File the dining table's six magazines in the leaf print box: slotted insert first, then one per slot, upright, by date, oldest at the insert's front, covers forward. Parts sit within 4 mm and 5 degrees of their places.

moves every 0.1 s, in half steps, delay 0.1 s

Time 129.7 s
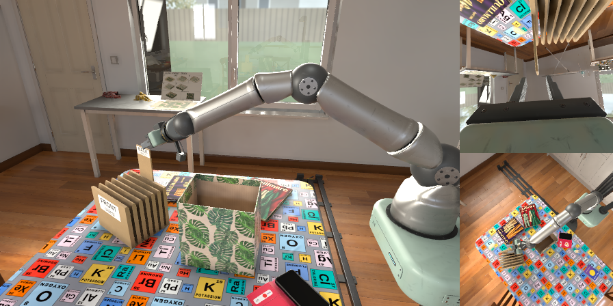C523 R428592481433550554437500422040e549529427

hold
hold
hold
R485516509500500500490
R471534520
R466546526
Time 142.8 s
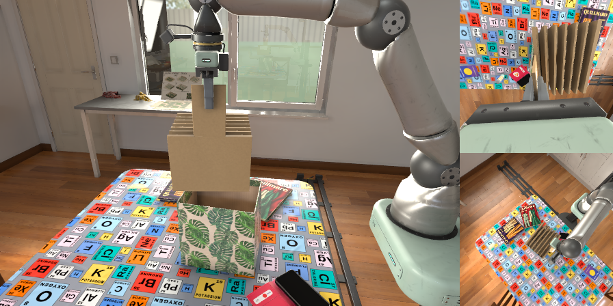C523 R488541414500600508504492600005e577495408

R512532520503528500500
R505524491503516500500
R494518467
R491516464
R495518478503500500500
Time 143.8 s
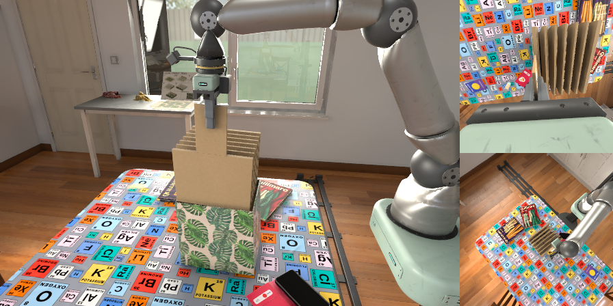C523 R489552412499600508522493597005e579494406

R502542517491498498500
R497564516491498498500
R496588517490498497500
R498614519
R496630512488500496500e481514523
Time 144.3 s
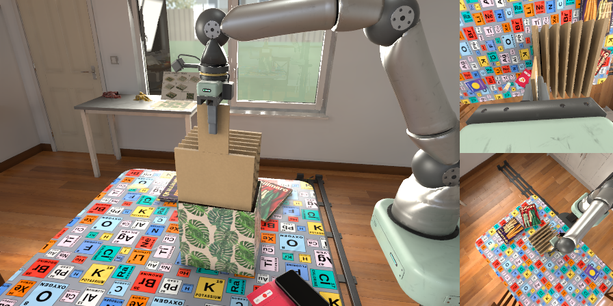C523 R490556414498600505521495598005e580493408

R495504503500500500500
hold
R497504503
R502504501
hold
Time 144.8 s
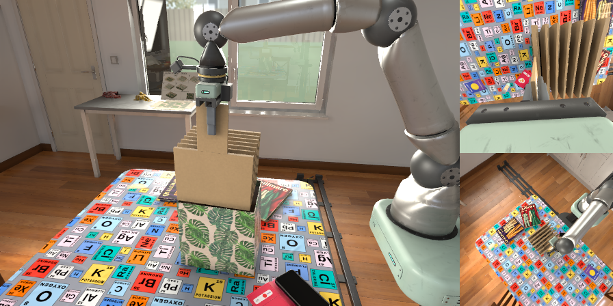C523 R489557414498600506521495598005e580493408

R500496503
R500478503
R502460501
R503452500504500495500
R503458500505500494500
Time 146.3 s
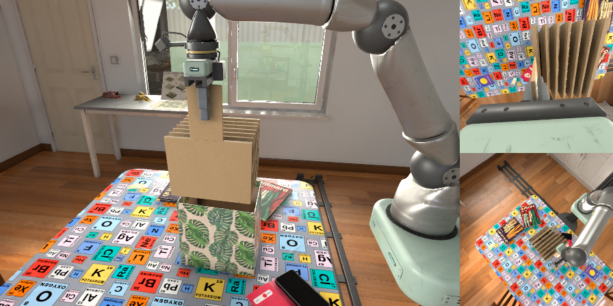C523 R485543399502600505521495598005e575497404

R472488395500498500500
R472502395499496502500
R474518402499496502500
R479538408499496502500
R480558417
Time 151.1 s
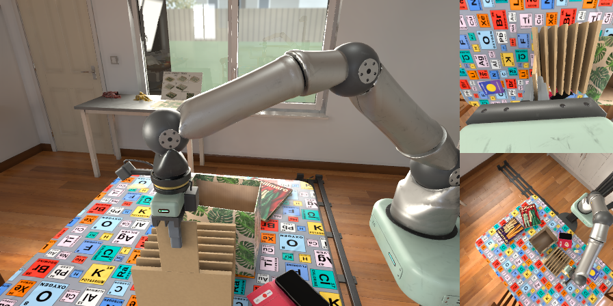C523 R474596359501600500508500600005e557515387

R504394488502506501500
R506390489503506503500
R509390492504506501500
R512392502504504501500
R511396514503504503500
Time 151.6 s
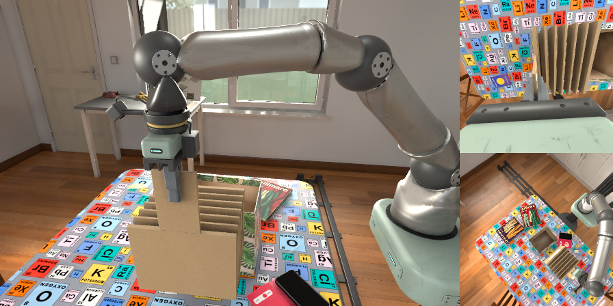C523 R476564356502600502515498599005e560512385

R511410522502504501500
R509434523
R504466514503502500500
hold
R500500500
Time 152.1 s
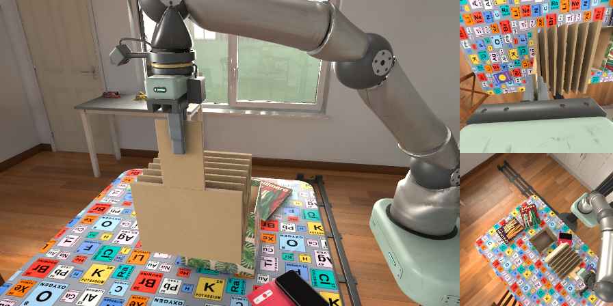C523 R479546360501600503518497598005e561511385

hold
hold
hold
R501498498
hold
hold
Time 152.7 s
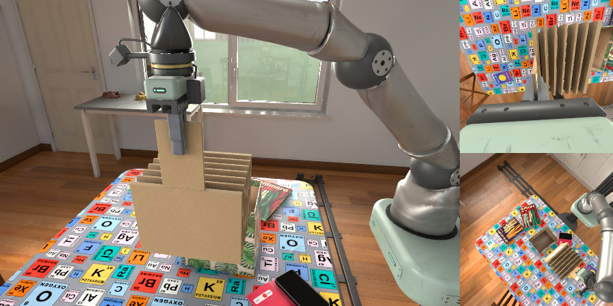C523 R478546360501600503518497598005e561511385

R502500501503500500500
hold
hold
R507478526503500500500
R512462551506502499500
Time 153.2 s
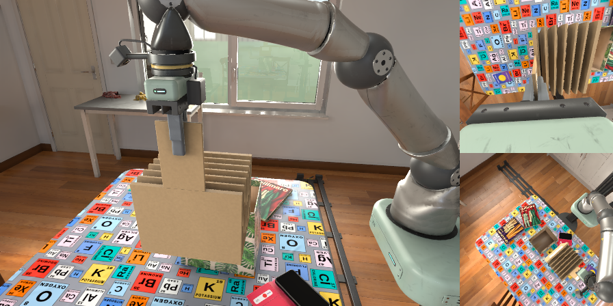C523 R479546360501600503518497598005e561511385

R517464574
R516476578
R519482585503502500500
R519488588506502499500
R519494588
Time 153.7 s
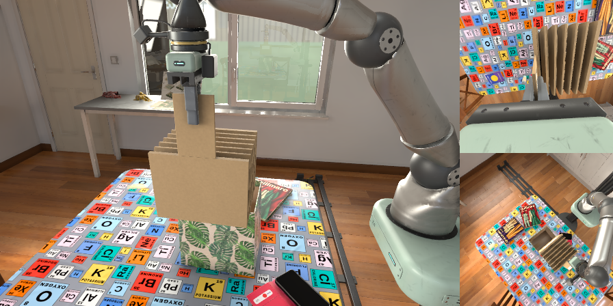C523 R483539382501600505520495598005e568503394

R519496588504502498500
R519500585505502497500
R517506581
R513516573506502499500
R512524561
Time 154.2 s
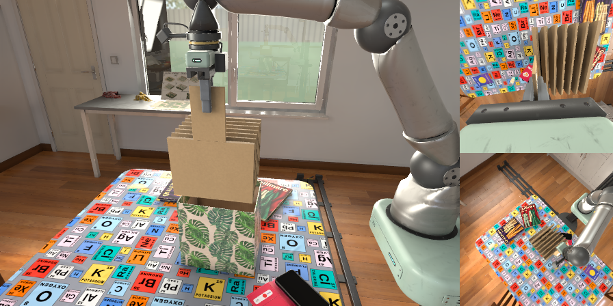C523 R488540405502600507520493598005e575496403

R508534538
R505534517
R502520504
hold
hold
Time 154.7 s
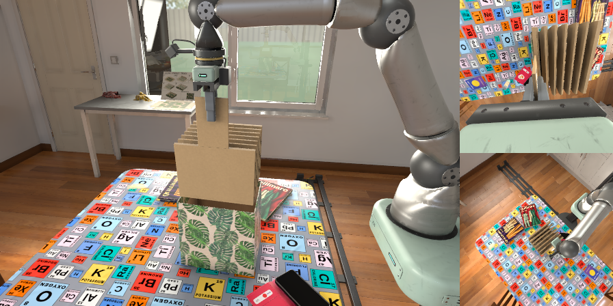C523 R489548412502600508521492597005e579494406

hold
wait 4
R500508497
R498518493
R498520490
R499514492
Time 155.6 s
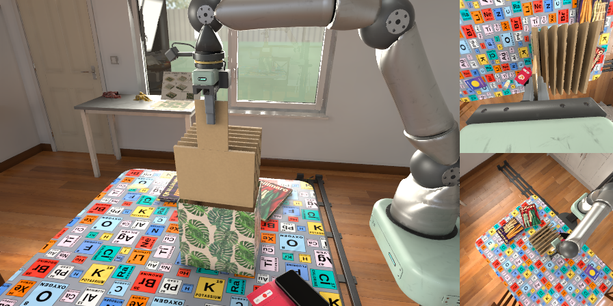C523 R489550411502600508521492597005e578494406

R501510498500500500500
R502508507497500500500
R503506515496502499500
R503504515496500499500
R504506514496500502500
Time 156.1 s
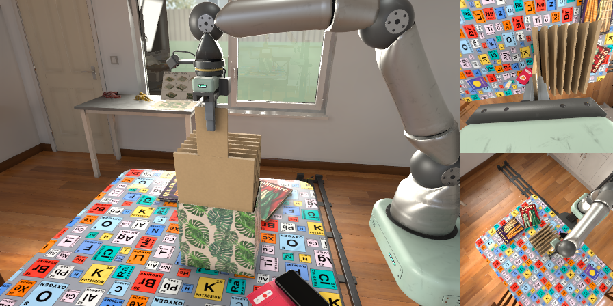C523 R489554411501600505521495598005e578494407

R504508514
R504504508500500500500
hold
hold
hold
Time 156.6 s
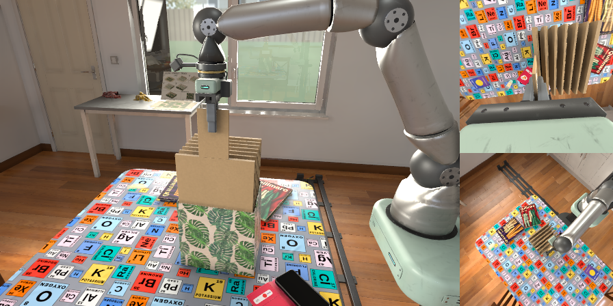C523 R489556414500600501522499598005e580494409

R500518503
R502538504500500500500
R502556504
R502566501
R500572500
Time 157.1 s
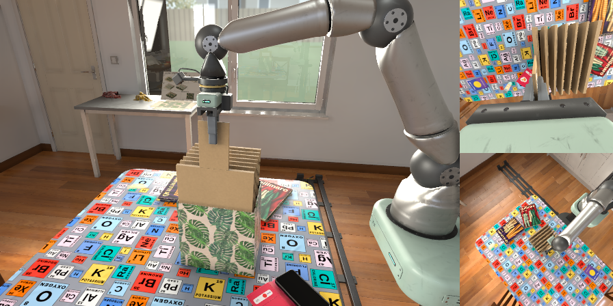C523 R490566415500600500521500598005e579494409

R500574500
R502576501
R502574501
R502574501
R500572500
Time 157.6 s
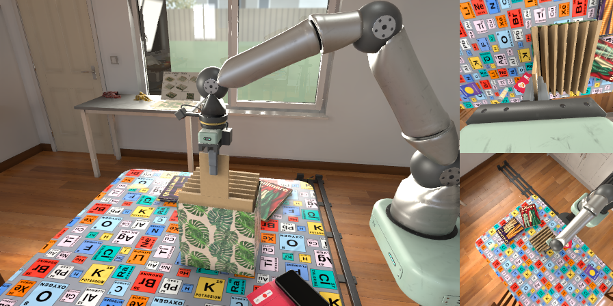C523 R489588415500600500521500598005e575497410

R503572500
R503566500
R502550501
R500536500
R500526500
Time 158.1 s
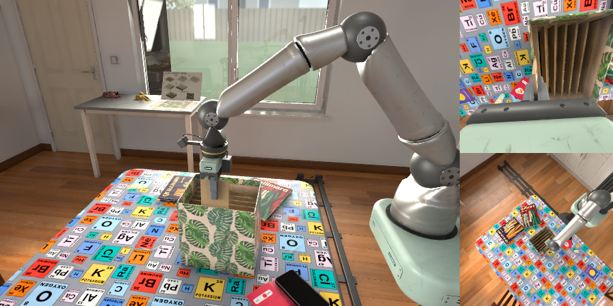C523 R490606415500600500521500598005e569502410

R500520500
R502510501
R502504501500500500525
hold
hold
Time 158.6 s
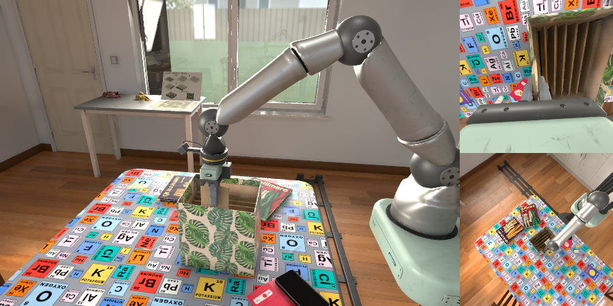C523 R490609415500600500521500598025e567503410

hold
hold
hold
R500500500500500500470
hold
hold
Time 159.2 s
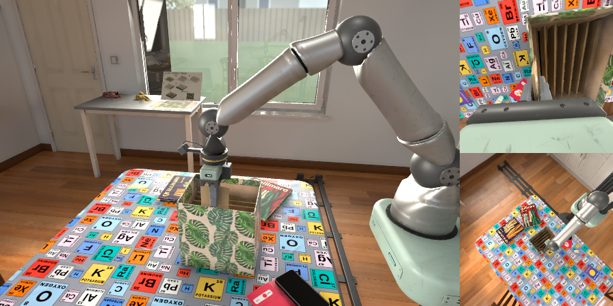C523 R490610415500600500521500598004e567503410

hold
R500498500
R500496500
hold
R504496498
R506498499
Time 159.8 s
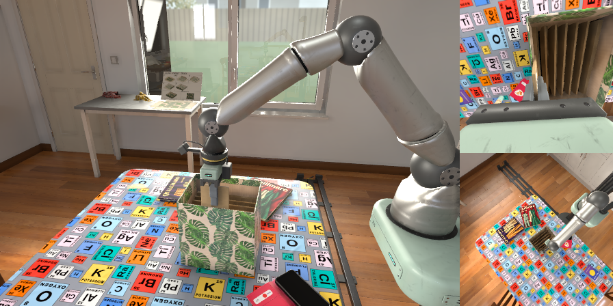C523 R490609415500600500521500598005e567503411

R503500500
R502502501
hold
R502500501500500500525
hold
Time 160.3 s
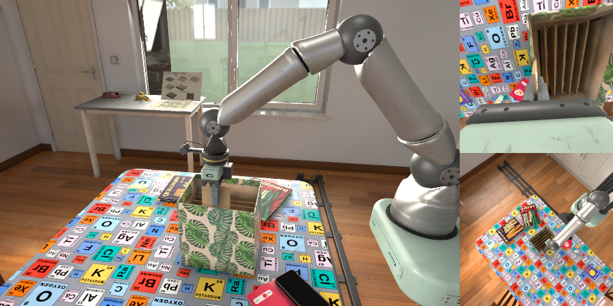C523 R490610415500600500521500598005e567503410

hold
hold
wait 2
R500500500500500500470
hold
hold
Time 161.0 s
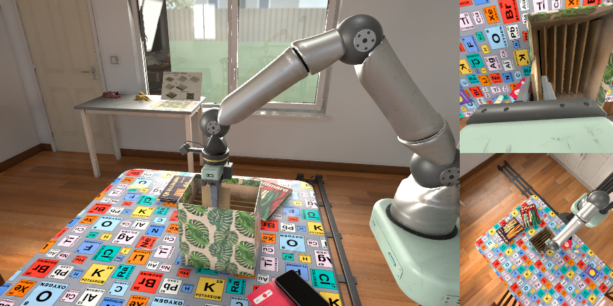C523 R490610415500600500521500598007e567503410

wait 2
R500496500
R497496500
R496496502
R496498502
R499502502
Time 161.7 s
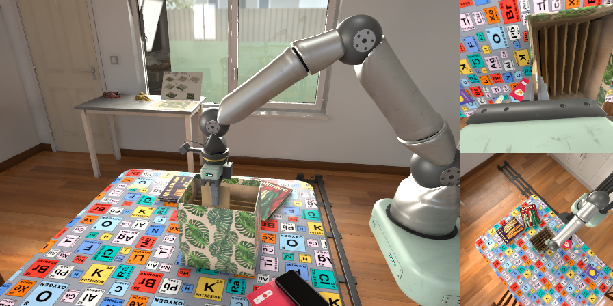C523 R490609415500600499522501598005e567503411

hold
hold
R499500502500500500525
hold
hold
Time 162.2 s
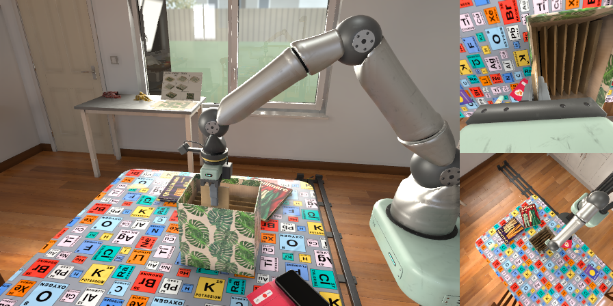C523 R490609415500600499522501598023e567503411

hold
hold
hold
R500474500
R500446500
R501432498
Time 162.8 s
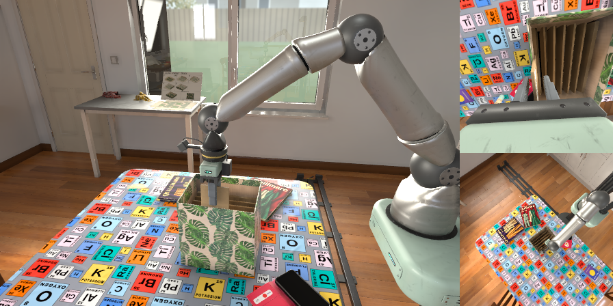C523 R490605415500600500522500598030e568503411

R500428500
R500436500
R500448500
R500470500
hold
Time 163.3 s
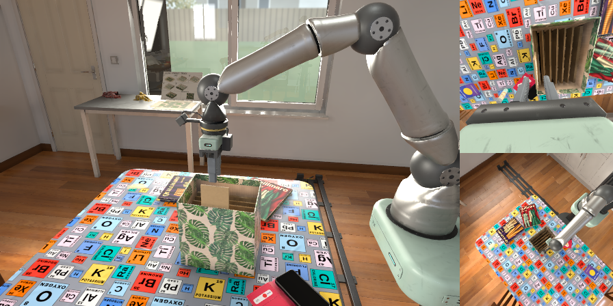C523 R490589415500600500522501598030e574497410

hold
hold
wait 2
B500492500
B500477500
B500462500
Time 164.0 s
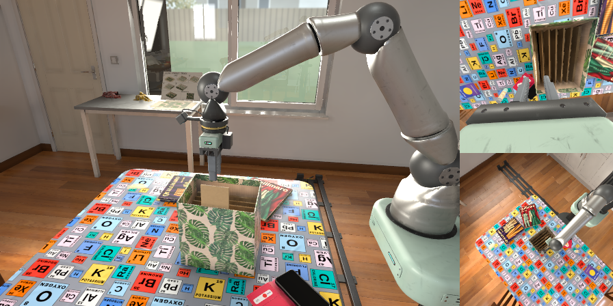C523 R490588417500600500521500598030e574497411

B500451500
B500446501
B500446501
B500452500
B500462500
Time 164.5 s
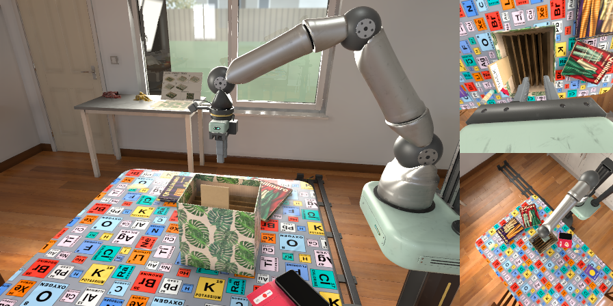C523 R495588445500600499521501598030e578497437

B500476500
hold
hold
hold
hold
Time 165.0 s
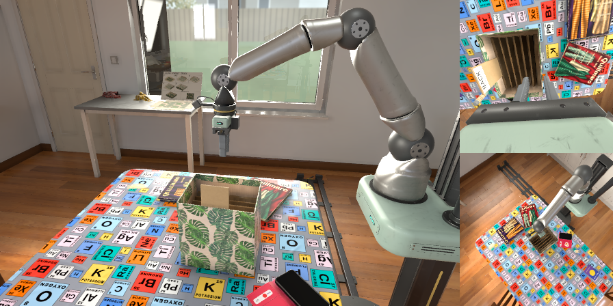C523 R496588453500600499521501598030e580497448

hold
hold
R489514535499496507500
R479532573499490514500
R470544594498486519500
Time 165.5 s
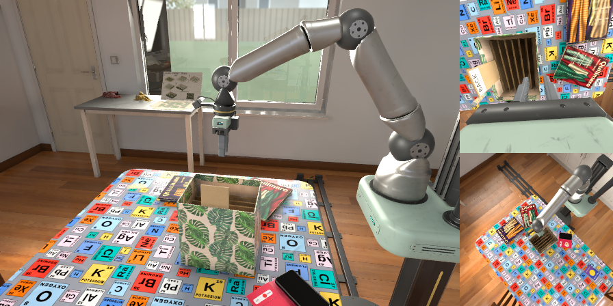C523 R495590456498600499520501598030e580498449

R464550595497484523525
R463558593498484524500
R461562592498484524540
R460566586498482524540
R462572585498482524538
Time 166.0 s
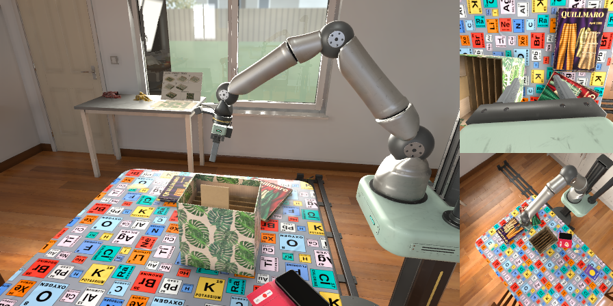C523 R485604482478597495504506600072e575504465

R460574581498484524500
R460578578500484526500
R461580574500484526500
R460582571498484524500
R459584570498484524500
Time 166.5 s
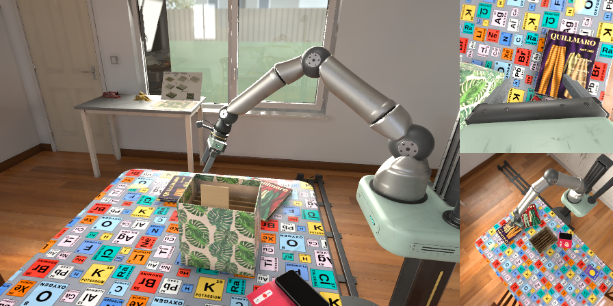C523 R473628506456589488485506599110e571522489

R462584569498484524500
R462582569498484524500
R463578568499484523500
R470564558501488521500
R479548545499492517500
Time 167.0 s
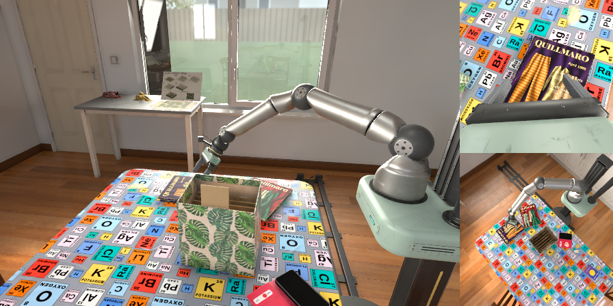C523 R463651525441578479469502595110e571555511

R488526524500496510500
hold
hold
hold
R497528500
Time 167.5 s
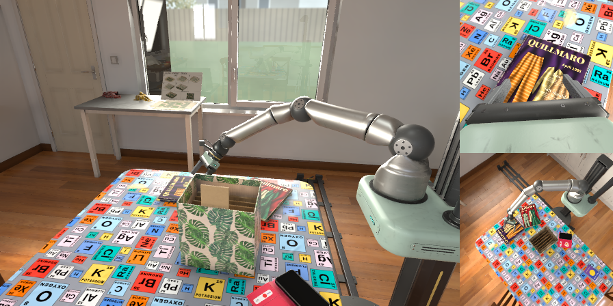C523 R461655529437574477466500594110e572568514

R496554499
R496556499
R495538496
R481520479
R461514456
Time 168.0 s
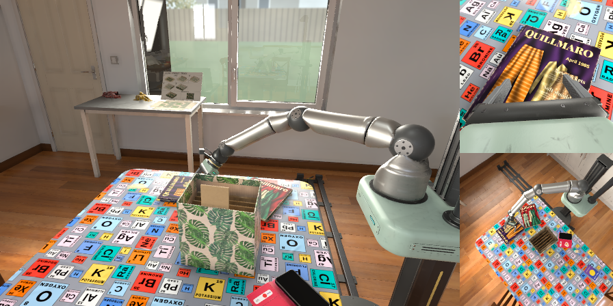C523 R460665529437574477466500594110e570577512

R451514440
R454514434501498498500
R455516432504498501500
R457518429509500502500
R463520428510500500500
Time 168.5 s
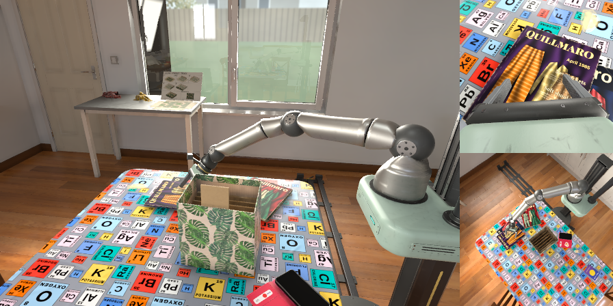C523 R447665514436574478466499594109e561580503

R463522426510500500500
R464522424
R467524424501498498500
R470524423497498497500
R474526422494498495500
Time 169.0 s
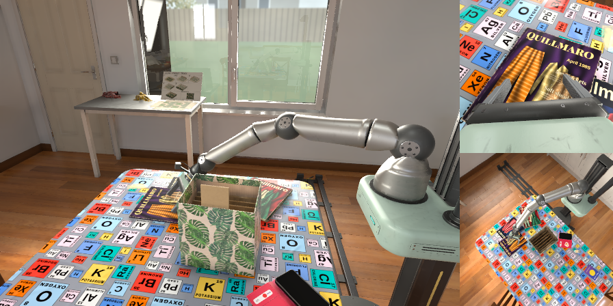C523 R437666496434573482467493594110e554578492

R476526419494498495500
R477528417492498494500
R479528421491498492500
R486526429491498492500
R496526451
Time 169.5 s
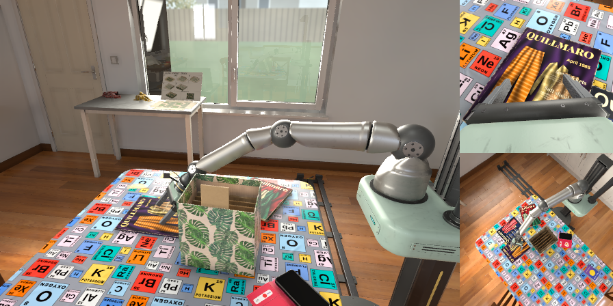C523 R430667478435574480467496594110e547581480

R501518480
hold
hold
R502494494
R502472494
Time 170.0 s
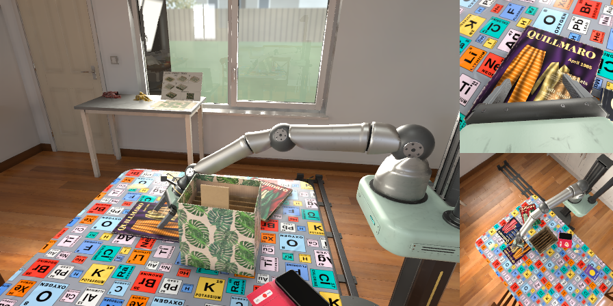C523 R429668474437574477466500594110e546584477

R500454497
R502456501
R502476501
R500492500
hold
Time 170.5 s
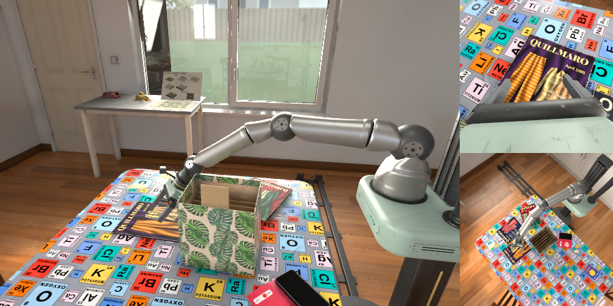C523 R430659473437574477466500594110e547574479

R500500500
hold
B500494500
B500483500
B500471500
B501460500
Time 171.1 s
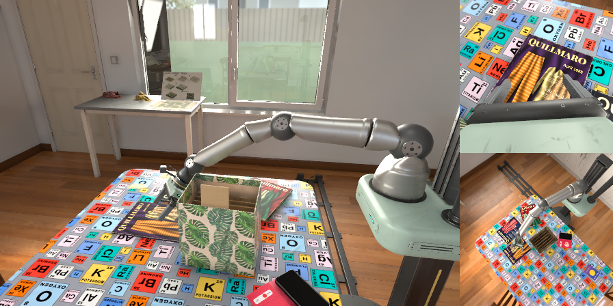C523 R430659476437575477466500594110e547574482

B501451500
B499444500
B499440500
B501438501
B501439501
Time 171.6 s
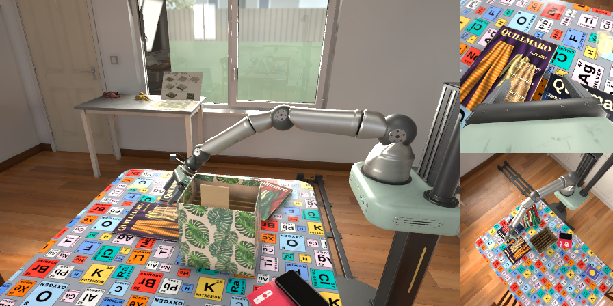C523 R435659504437574477466500594110e551574509

B500442500
B500446500
B500453500
B500463500
B500474500
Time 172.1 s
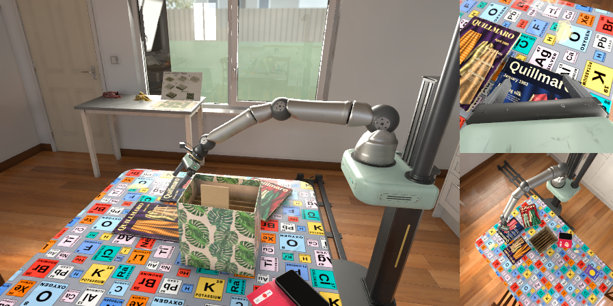C523 R439659535437574477465500594110e556574541

B500485500
hold
hold
R510492498504490498500 B500500500
R521484499511478496500
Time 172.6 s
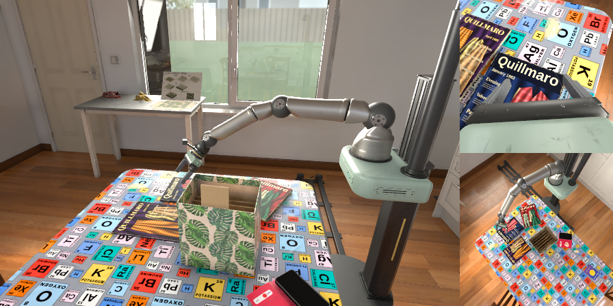C523 R440659542437574477465500594110e557574548

R527482502517468495500
R532486495519462492500
R537488496520458491500
R540492499523456491500
R538498500524456489500
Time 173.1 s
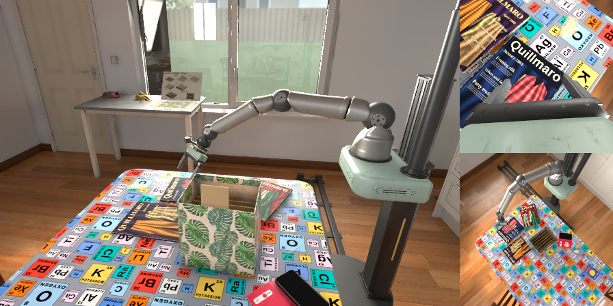C523 R448655542450582471438489578110e558568551

R540502502524456489500
R540504504523454491500
R539504506522456489500
R538504508522456489500
R538504508522454489500
